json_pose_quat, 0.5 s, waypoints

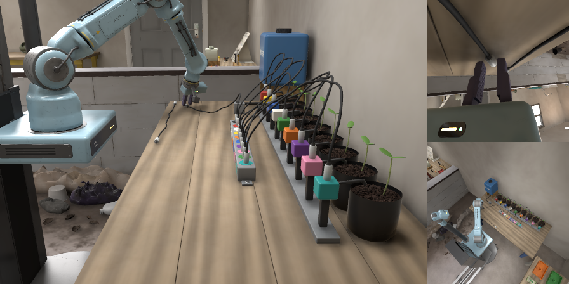R 407 461 23, -27 38 -89, -82 -57 1, 19. Base. Camera 529 -1087 359, 0 95 -31, 100 0 -1
{"arm": {"position": [0.407, 0.461, 0.023], "rotation": [0.108, -0.860, 0.451, 0.213], "gripper": 0.019}, "base": [0.000, 0.000, 0.000]}

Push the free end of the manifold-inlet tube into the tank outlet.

{"arm": {"position": [0.408, 0.461, 0.015], "rotation": [0.108, -0.861, 0.450, 0.212]}}
